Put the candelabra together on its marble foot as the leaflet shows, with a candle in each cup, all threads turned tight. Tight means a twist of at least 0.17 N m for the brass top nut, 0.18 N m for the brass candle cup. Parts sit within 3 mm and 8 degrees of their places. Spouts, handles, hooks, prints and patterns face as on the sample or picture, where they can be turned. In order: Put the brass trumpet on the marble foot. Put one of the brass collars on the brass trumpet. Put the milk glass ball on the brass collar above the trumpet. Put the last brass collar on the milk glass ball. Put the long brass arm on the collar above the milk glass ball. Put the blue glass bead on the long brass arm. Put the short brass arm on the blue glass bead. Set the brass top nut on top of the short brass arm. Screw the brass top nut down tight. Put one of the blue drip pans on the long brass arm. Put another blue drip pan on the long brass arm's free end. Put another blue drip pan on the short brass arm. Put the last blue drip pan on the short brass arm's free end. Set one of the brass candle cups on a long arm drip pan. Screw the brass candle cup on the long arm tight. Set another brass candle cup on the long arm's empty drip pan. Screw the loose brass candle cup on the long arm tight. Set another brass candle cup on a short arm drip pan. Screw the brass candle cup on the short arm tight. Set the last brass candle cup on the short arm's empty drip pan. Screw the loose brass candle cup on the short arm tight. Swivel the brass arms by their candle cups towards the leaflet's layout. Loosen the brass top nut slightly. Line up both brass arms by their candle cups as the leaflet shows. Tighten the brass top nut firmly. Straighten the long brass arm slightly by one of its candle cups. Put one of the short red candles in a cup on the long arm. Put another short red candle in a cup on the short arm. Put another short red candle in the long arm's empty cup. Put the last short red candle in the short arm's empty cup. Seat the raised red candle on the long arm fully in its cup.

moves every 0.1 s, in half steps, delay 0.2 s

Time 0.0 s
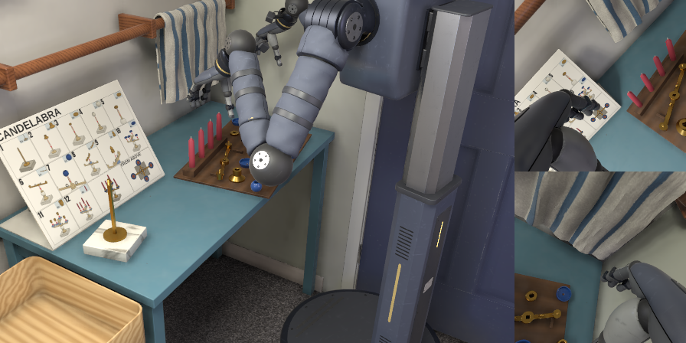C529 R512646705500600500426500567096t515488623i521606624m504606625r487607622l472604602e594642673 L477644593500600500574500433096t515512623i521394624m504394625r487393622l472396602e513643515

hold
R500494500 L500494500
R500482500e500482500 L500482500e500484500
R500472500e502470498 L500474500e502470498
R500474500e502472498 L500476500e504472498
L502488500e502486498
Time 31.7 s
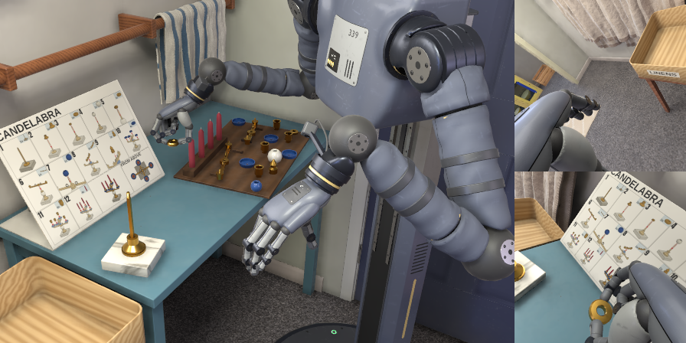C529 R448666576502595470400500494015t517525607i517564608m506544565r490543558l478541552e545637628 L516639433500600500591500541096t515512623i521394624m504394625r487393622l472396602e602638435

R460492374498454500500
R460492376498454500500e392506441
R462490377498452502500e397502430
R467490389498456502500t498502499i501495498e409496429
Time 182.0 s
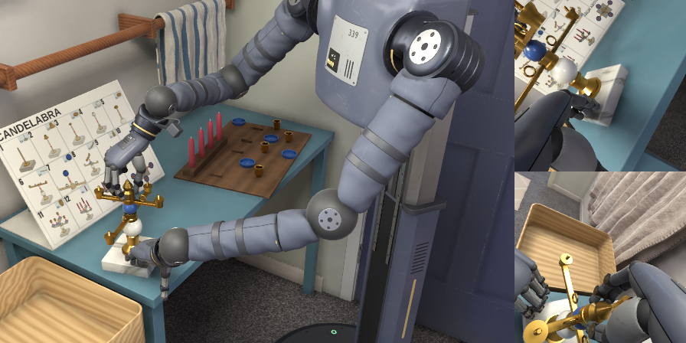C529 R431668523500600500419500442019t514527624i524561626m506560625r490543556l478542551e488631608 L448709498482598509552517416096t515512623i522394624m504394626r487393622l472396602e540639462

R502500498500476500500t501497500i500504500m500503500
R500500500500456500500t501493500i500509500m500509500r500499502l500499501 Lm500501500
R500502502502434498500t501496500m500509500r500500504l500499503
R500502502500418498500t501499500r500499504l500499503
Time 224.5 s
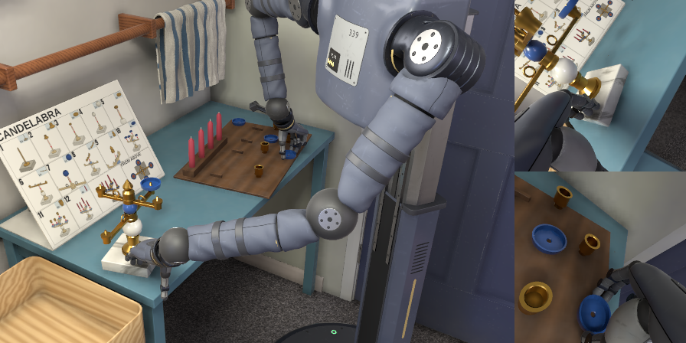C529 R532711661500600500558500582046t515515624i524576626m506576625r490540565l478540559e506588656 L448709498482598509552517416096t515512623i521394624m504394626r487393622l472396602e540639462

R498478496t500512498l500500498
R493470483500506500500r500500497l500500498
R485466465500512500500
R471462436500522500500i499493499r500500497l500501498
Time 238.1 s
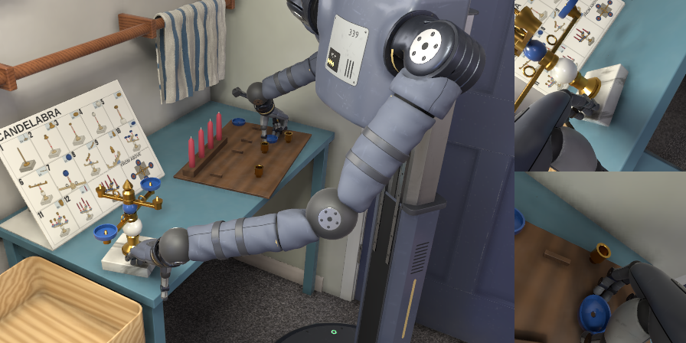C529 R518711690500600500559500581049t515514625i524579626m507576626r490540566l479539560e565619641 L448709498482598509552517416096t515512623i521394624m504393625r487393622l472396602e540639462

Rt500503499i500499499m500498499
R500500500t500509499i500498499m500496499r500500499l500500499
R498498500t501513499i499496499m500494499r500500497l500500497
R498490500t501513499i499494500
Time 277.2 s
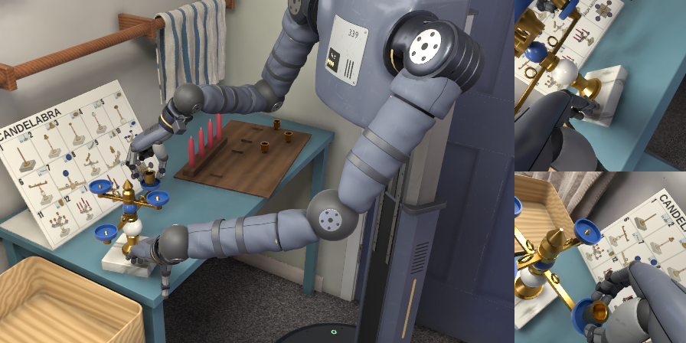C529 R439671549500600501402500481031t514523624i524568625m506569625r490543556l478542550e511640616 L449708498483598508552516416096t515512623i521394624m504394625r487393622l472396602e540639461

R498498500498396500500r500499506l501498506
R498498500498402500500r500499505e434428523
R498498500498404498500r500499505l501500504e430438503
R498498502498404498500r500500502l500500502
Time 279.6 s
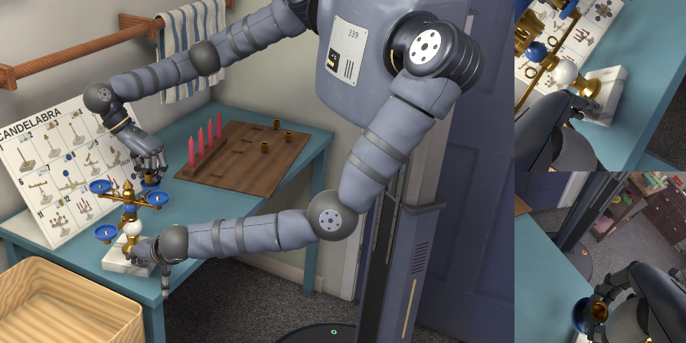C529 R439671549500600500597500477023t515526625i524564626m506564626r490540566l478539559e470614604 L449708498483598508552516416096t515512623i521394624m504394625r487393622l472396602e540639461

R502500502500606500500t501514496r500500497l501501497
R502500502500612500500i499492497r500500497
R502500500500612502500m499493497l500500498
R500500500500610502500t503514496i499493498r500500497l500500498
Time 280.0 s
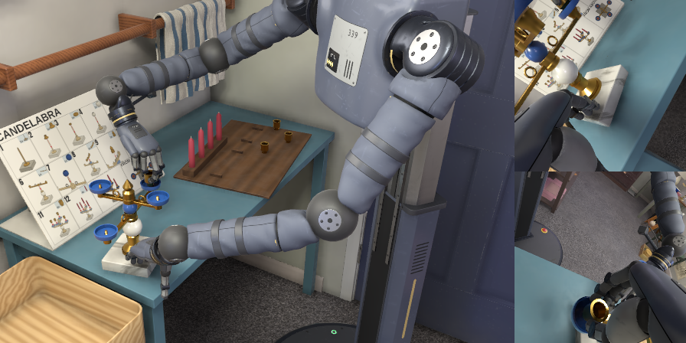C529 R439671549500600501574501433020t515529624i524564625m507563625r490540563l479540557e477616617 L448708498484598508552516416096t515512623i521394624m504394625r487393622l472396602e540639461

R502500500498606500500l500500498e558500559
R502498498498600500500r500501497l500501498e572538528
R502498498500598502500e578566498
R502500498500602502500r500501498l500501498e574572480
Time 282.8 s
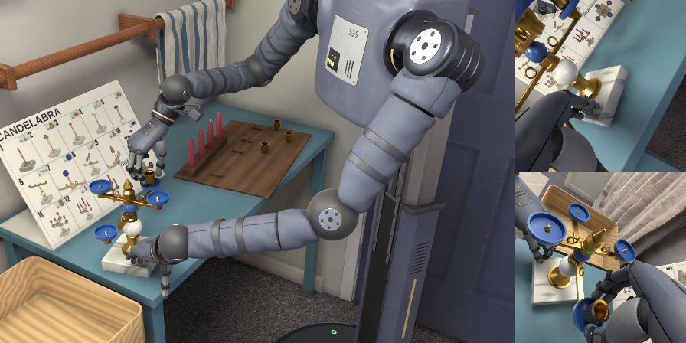C529 R439671549501600502433502426031t514523624i524570625m506570625r490541559l478541552e503627630 L449708498483598508552516416096t515512623i521394624m504394625r487393622l472396602e540639462

R498500502498404498500r500500502l500500502
R498500502498400498500r500500502l500500502
R500500498498394498500
R500498498500388500500m501500500
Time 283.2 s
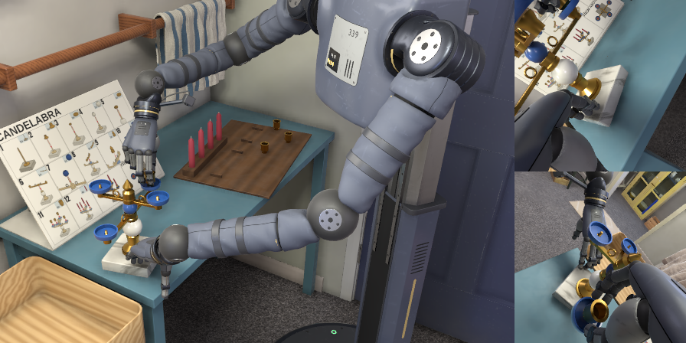C529 R439671549500600501500501400032t514523624i524570625m506570625r490540564l478539558e489616631 L449708498483598508552516416096t515512623i521394624m504394625r487393622l472396602e540639461

R500498498500386500500
R500498500500392500500
R500498500502408500500
R500500500502432498500
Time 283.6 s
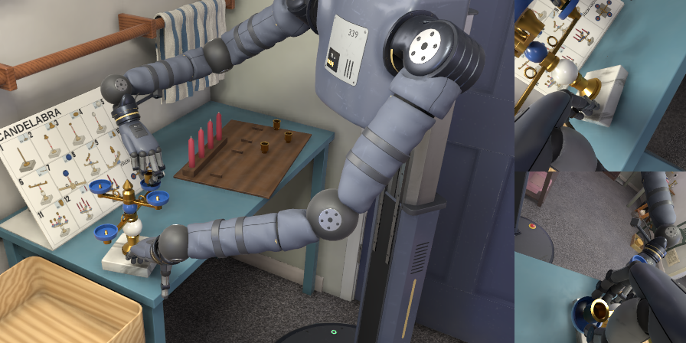C529 R439671549499600500574500433032t514523624i524570625m506570625r490540566l478539559e477616614 L448708498483598508552516416096t515512623i521394624m504394625r487393622l472396602e540639462

R502500500502466498500
R502500500502490500500
hold
hold
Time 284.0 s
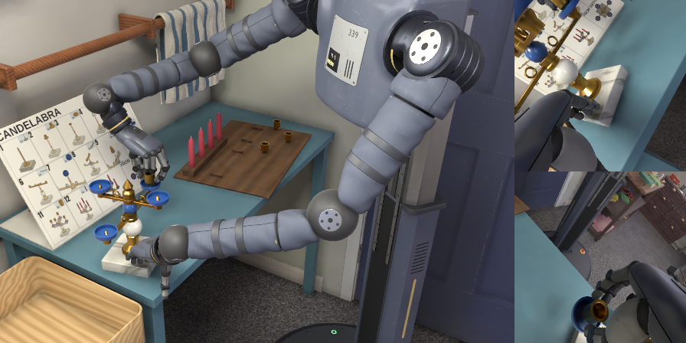C529 R439671549500600500597500477032t514523624i524570625m507570625r490540566l478539559e470614603 L448708497483598508552516416096t515512623i521394624m504394625r487393622l472396602e540639462

Rt501505500i500495500m500495500
R498498500502498500500
Rt500505500i500495500m500495500
R500500500500498500500t500504500i500495500m499500500
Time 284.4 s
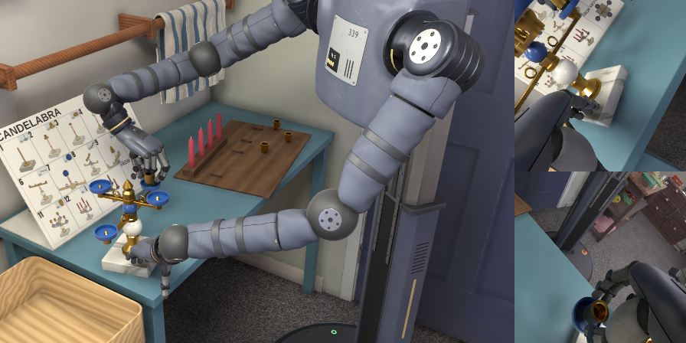C529 R439671549500600500598500478030t515524624i524569625m507569625r490540566l478539559e470614603 L449708498483598508552516416096t515512623i521394624m504394625r487393622l472396602e540639462

Rt500501500i499500500
R500500500500506500500t501506498i499497499m500496499
R500500500500530500500t501513496i499494498m500493498r500500497l501500497
R500500500500558500500t501508498i499495499m500495499
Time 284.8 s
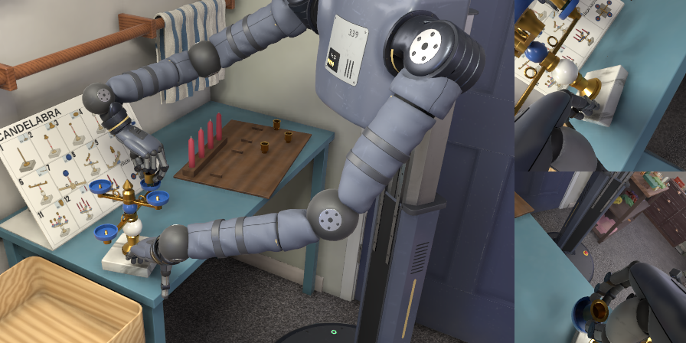C529 R439671549500600500598500480023t515528625i524565626m506567625r490540566l478539559e470614603 L449708498483598508552516416096t515512623i521394624m504394625r487393622l472396602e540639462

R500500500500586500500t501509497i499495498m500495498r500500497e535508567
R502500500500604500500t501511497i499494498m500494498r500500497l501501498
R500500500500612500500t501513496i499493498l501501498
R500500500498614500500t501515495i499492498m500493497r500500497l500500498
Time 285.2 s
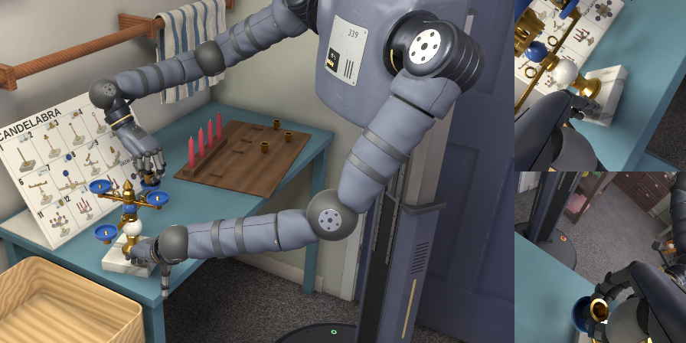C529 R439671549500600501581501442021t516529624i524565625m506565625r490540563l479539557e474616611 L448708498483598508552516416096t515512623i521394624m504394625r487393622l472396602e540639461

R500500500498610502500t501517495m500492497r500500497l500500498
R500500498500604502500t501518495i498491498l500500498e560502557
R500500496500600500500r500501497l500501498e572542524
R500500498498600500500l500501498e581568496
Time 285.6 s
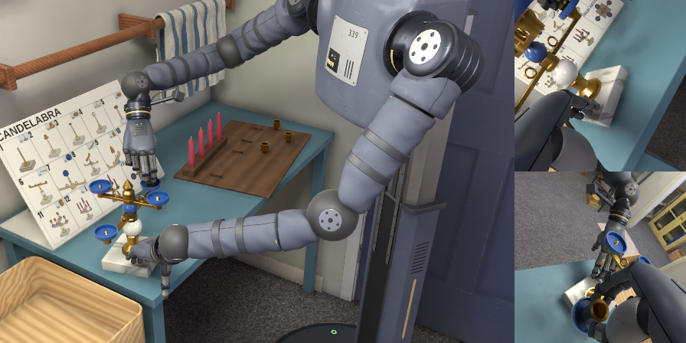C529 R439671549500600501510501401019t515530624i524564625m506565625r490540560l479540554e487616629 L449708498484598508552516416096t515512623i521394624m504394625r487393622l472396602e540639461

R500500500500604500500e576572478
R498500498500606500500
R498500498500608500500t503518494r500502499l500501499
R498500500502612500500
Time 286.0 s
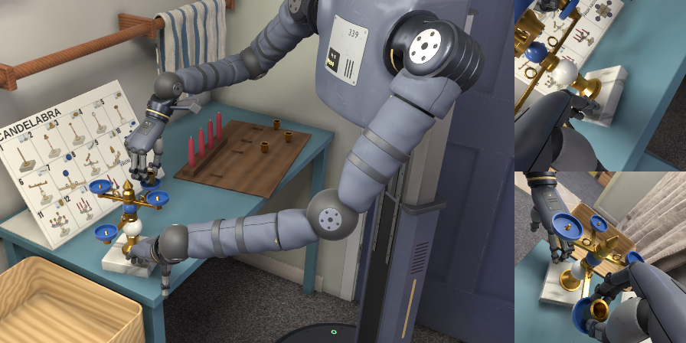C529 R439671549501600500446500416019t514530624i524564625m506564625r490541557l478541552e503627630 L449708498484598508552516416096t515512623i521394624m504394625r487393622l472396602e540639461

R498500500502616500500
R496500498502616500500
R498500498502606498500
R498500498502588498500
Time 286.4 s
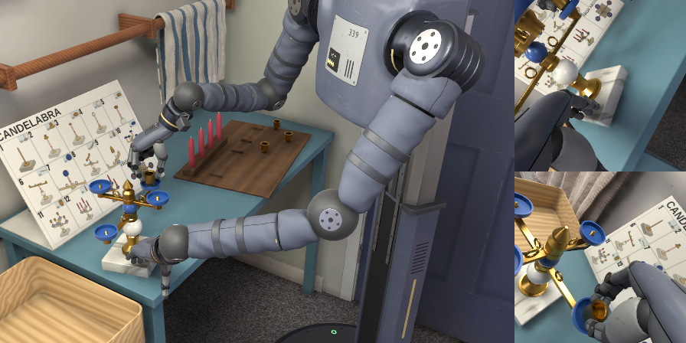C529 R439671549500600499400500494019t516530624i524564625m506564625r490543556l478542551e514644611 L449708498483598508552516416096t515512623i521394624m504394625r487393622l472396602e540639461

R498500498502562498500e481506436
R498500498502528498500
R498500500
hold
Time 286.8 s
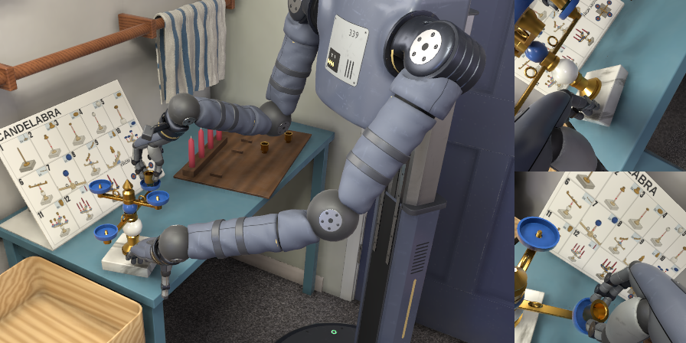C529 R439671549500600499418500557019t515529624i524564625m506564625r490543556l478542551e515649590 L449708497483598508552516416096t515512623i521394624m504394625r487393622l472396602e540639461

hold
Rt501511497i499496498m500496498
Rt500501500i500499500m500499500
R498500500502496498500t500499500i500501500m500501500
R500500498502490498500t500498500i500503500m500503500
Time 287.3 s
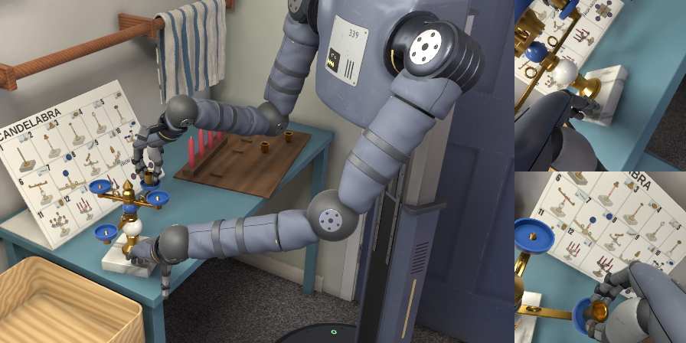C529 R439671549500600499419500559020t515529624i524564625m506563625r490543556l478542551e514649589 L449708497483598508552516416096t515512623i521394624m504394625r487393622l472396602e540639461

R500500498500468498500t500498500i500504500m500505500
R500500498500442500500t500497500i500505500m500505500r500499502l500499501
R500502500500416500500r500499504l500498504
R502502500500396498500l501497504e488458623
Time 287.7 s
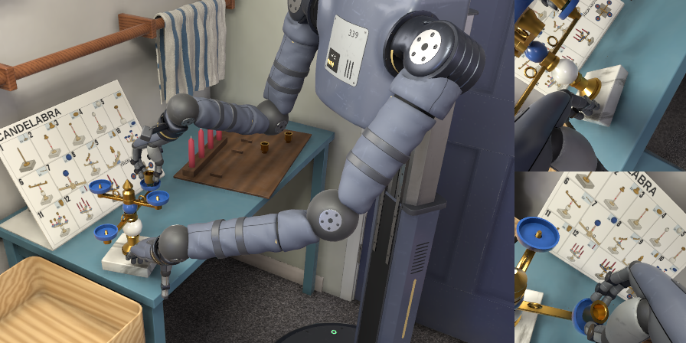C529 R439671549500600500416500554025t515526624i524566625m506566625r490543556l478542551e514649592 L449708498483598508552516416096t515512623i521394624m504394625r487393622l472396602e540639461

R502500500500386498500r500499506l501499505
R502500498498386498500
R502500498498388500500r500499505l500500503
R500500498498390500500r499500502
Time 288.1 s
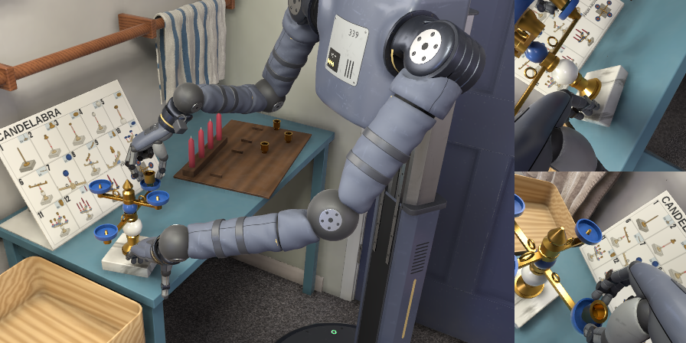C529 R439671549500600501402501478032t515523624i524570625m506570625r490541561l479539555e511640616 L449708498483598508552516416096t515512623i521394624m504394625r487393622l472396602e540639461

R498500500498398498500r500500502l500500502
R498500500498402498500r500500501e434434519
R500500500498404500500m500501501e430442501
R498498502498404500500
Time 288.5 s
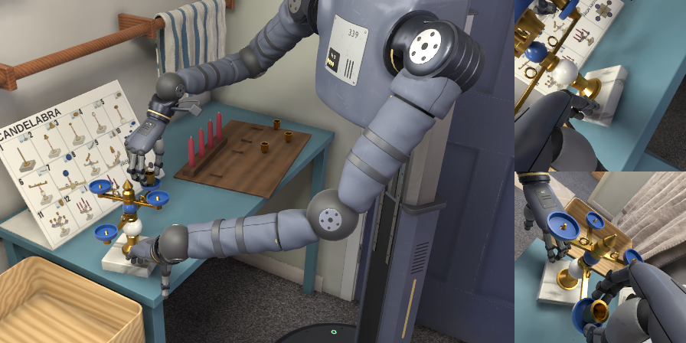C529 R439671549500600501442501419032t515523624i524570625m506570625r490541565l478539558e499623632 L449708498483598508552516416096t515512623i521394624m504394625r487393622l472396602e540639461

R498498502500400498500
R500498498500392498500
R500500498498388498500
R500500498500386498500
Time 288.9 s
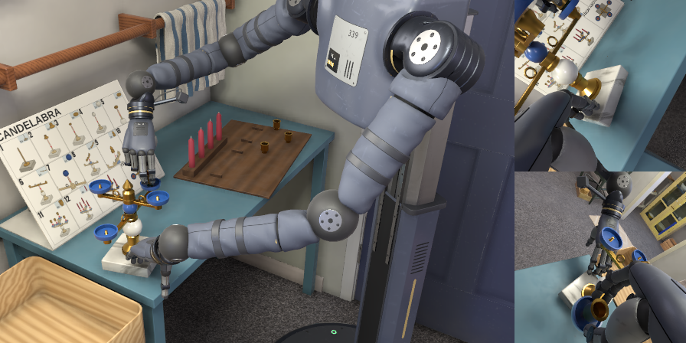C529 R439671550500600501521501402032t515523624i524570625m506571626r490540566l478539559e486616627 L448708498483598508552516416096t515512623i521394624m504394625r487393622l472396602e540639461

R500498498500392500500
R500496498502410500500
R502498500502434498500
R502498500502464498500
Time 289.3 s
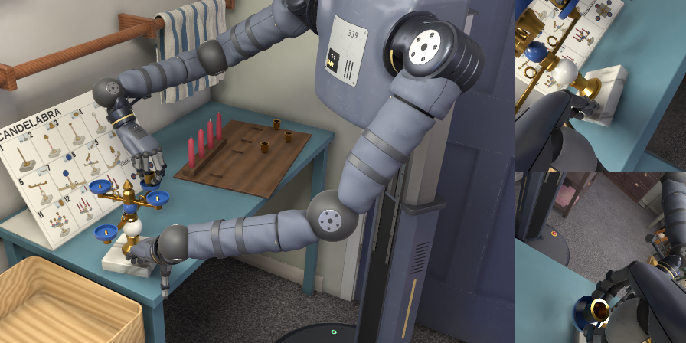C529 R439671549499600500581500442032t515523624i524570625m506571626r490540566l478539559e474616610 L448708498483598508552516416096t515512623i521394624m504394625r487393622l472396602e540639461

hold
hold
R500502502500500500500t500502500i500499500m500497500 L500502500
R500502502500498500500t500506500i500495500m500494500 L500506500
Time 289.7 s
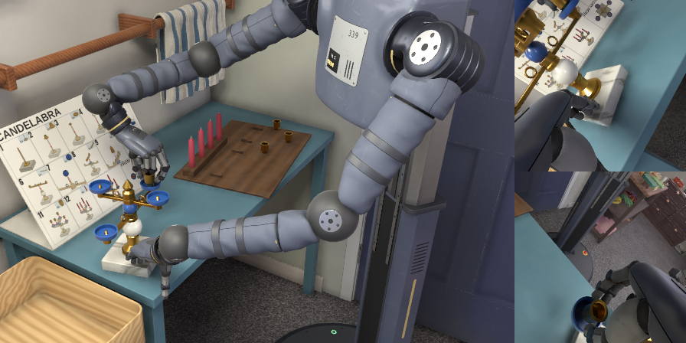C529 R439671549500600500598500479032t515523624i524570625m506571626r490540566l478539559e470614603 L449708498483598508552516416096t515512623i521394624m504394625r487393622l472396602e540639461

Rm500494500 L500508500
R500500498500498500500t500505500i500495500m500494500 L500508500
Rt500500499i500495500
R500500500500502500500i500495500m500499499
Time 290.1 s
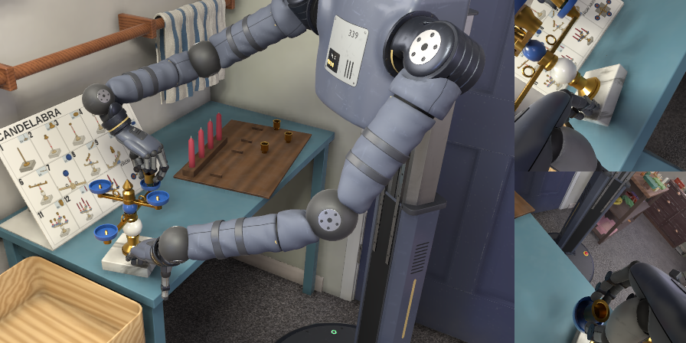C529 R439671549500600500598500480024t515527625i524566625m506566626r490540566l478539559e470614603 L448709498483598508552516416096t515512623i521394624m504394625r487393622l472396602e540639462

Rt500506499i500499500m500496499 Lm500500501
R498500500500508500500t501514497i499496498m500493497r500500498l501500499
R498500500500530500500t501517496i499495498m499492497r500500497l501500497
R500500500500558500500i499494498
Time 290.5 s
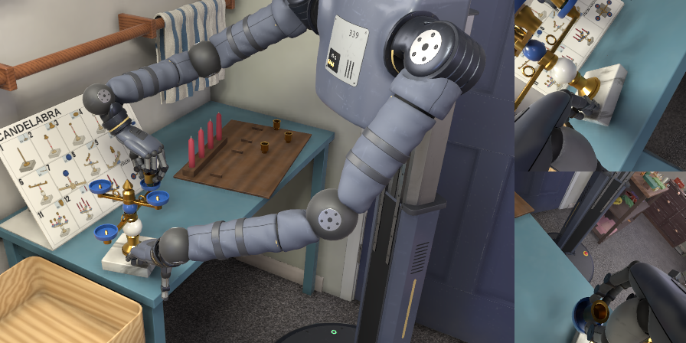C529 R439671549500600500598500480022t515526624i524563626m507564626r490540566l478539559e470614603 L448709498483598509552516416096t515512623i521394624m504393625r487393622l472396602e540639462

R500500500500586500500m499492497r500500497l501500497e535506565
R500500500500604500500i499494498r500500497
R500500500500612500500l500500498
R498500500500614500500t501517496i499493498m500491497r500500497l500500498 Lm499500501
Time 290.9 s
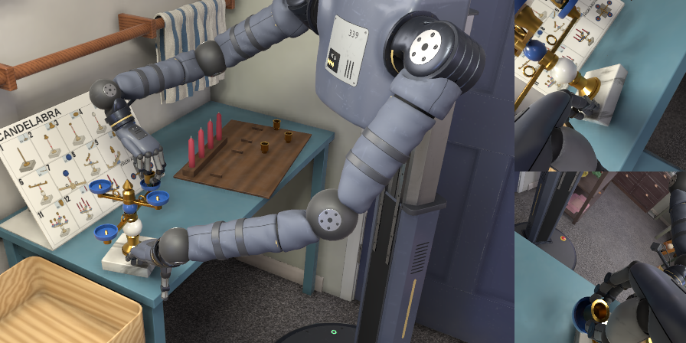C529 R439671549500600501581500442020t515528624i524563625m506563626r490540563l479540556e475616611 L448709498483598509552517416096t515512623i521394624m504393625r487393622l472396602e540639462

R498500500500610500500t502519494i498492497m500490496l500500498
R500500500498604502500t502521493i498491497r500501497l500501498e557500561
R498500500498590502500m500489495l500501498e553510540
R498500500498574500500r499501498 Lm499500500
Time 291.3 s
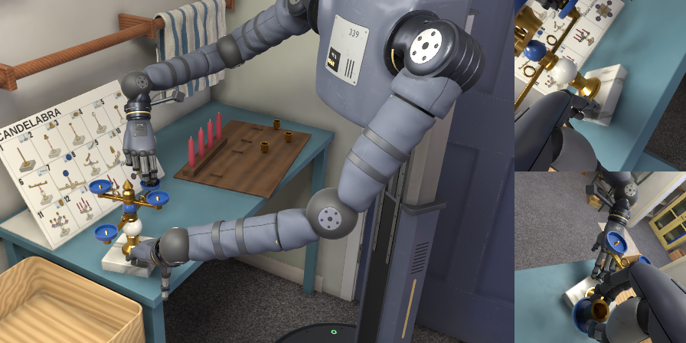C529 R439671549501600501510501400020t515529624i524563625m506564626r491540559l479540553e487616629 L448709498483598509552517416096t515512623i521394624m504394626r487393622l472396602e540639462

R498500500498548500500t502520494r499501499l500501499
hold
hold
Rr500501499
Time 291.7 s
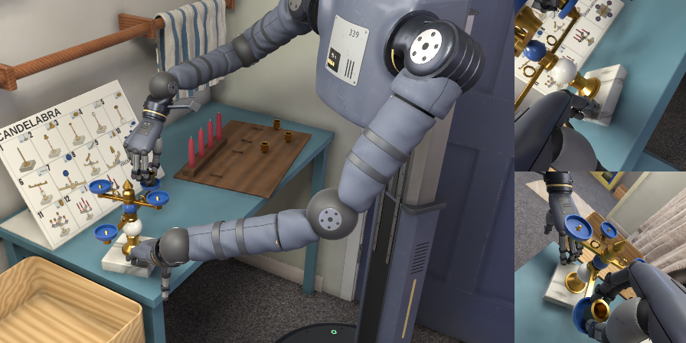C529 R439671549500600500459500409019t515529624i523563625m507564626r490541557l479541552e496618635 L449709498483598509552517416096t515512623i521394624m504393626r487393622l472396602e540639462

hold
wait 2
R496500500 Lm500501500
hold
hold
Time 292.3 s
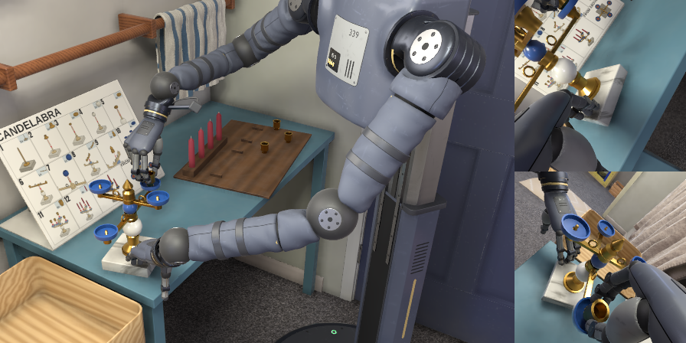C529 R439671549500600499455500410020t515529624i524563625m507563626r490542556l478541551e496618635 L448709498483598509552517416096t515512623i521394624m504394625r487393622l472396602e540639462

R498500500502524500500
R498500500502548500500
R498500500500568500500
R498500500500580500500e543562465
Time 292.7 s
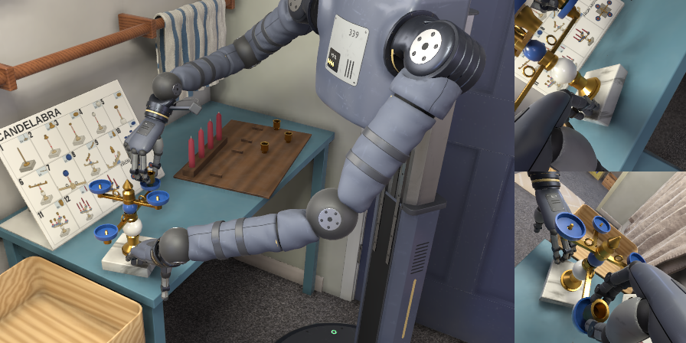C529 R439671549500600500445500417020t516529624i524563625m507563625r490542556l478541551e497619635 L448709498483598509552517416096t515512623i521394624m504394625r487393622l472396602e540639462

R498500502500574500500
R498500502500558500500
R496500500500534502500
hold
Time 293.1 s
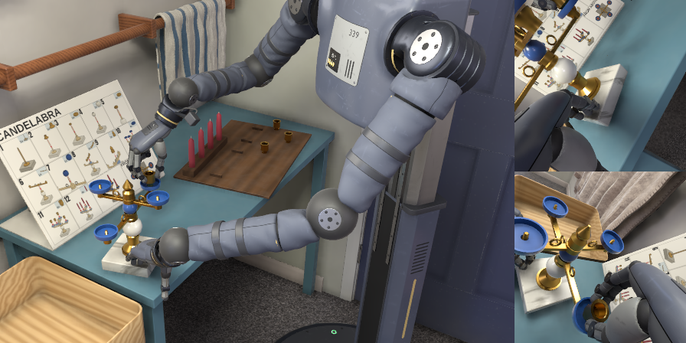C529 R439671549501600499410500457020t516529624i524563625m507563625r490542556l478541551e505630628 L448709498483598509552517416096t515512623i521394624m504393625r487393622l472396602e540639462

hold
R498500502502518500500
R498500502502542500500
R496500500500560500500
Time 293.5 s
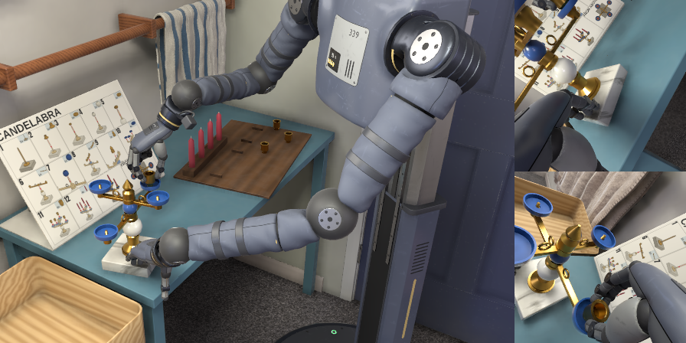C529 R439671549500600499405500468020t516529624i524563625m507563625r490542556l478541551e507633625 L448709498483598509552517416096t515512623i521394624m504394625r487393622l472396602e540639462

R496500500500574500500
R498500502500580500500
R498500502502578500500
R496500500502566500500e492518423
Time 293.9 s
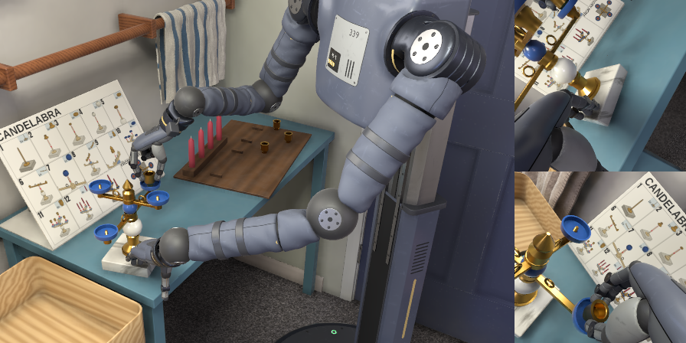C529 R439671549500600499400500509020t516528625i524563625m507563625r490542556l478541551e510642611 L448709498483598509552517416096t515512623i521394624m504393625r487393622l472396602e540639462

R498500500502550500500 Lm499501501
R498500502500528500500
hold
Lm499501501
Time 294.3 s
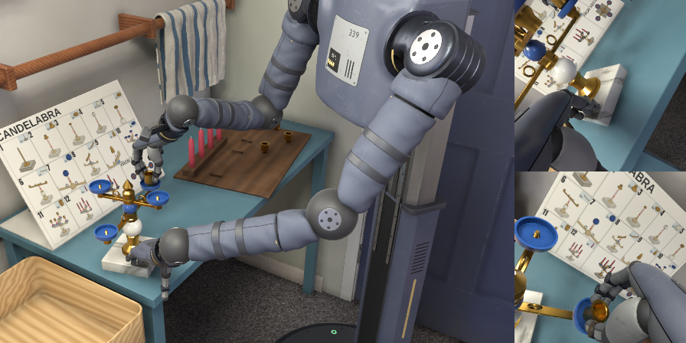C529 R439671549500600499419500558020t515528625i523563625m507563625r490542556l478541551e510647595 L448709498483598509552517416096t515512623i521394624m504394625r487393622l472396602e540639462

hold
Rt501516495i499494498m499493497
Rt500505499i500498500m500497500
R498500502502496500500t500499500i500501500m500501500
Rt500498500i500502500m500502500 L500506502498498498500
R498500500500492500500t500498500i500503500m500504500
R498500500500468500500t500497500i500504500m500505500 L500506500
